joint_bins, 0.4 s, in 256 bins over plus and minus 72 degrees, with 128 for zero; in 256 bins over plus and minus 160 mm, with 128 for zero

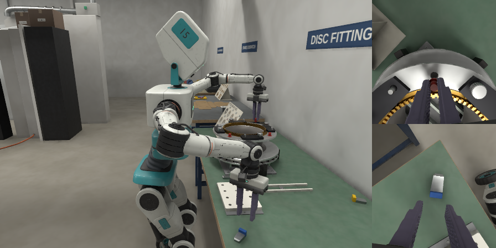R joints 103 80 -119 114 -94 74 158, 372 -399 90, 0 0 -100, -83 56 0, 41. L joints 114 48 -114 68 107 -91 -102, 550 387 258, 0 0 -100, 87 -49 0, 13. Torso joints 341. Base. Camera 215 -1169 665, -8 96 -28, 100 9 -1

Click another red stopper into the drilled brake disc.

128 128 128 128 128 128 128 82 127 128 128 126 128 129 127 0 128 128 128 128
